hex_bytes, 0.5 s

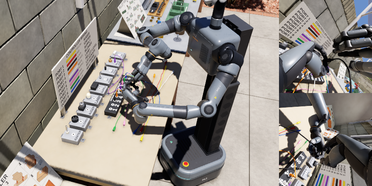R 5 1075 1342, -60 78 14, -21 1 -98, 25, tips 17 26 123, 25 67 124, 6 68 124, -13 40 66. L -10 1135 1354, 22 -4 98, 95 23 -20, 0, tips 16 -34 107, 25 -55 109, 6 -45 64, -14 -43 56. Base. Camera 1361, 2 66 75, 100 -3 0

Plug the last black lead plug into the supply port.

9218009758107E7806BD6800800800800800800800800800800800800800800800800800800FFF800800800800800800800800800800800800800800800
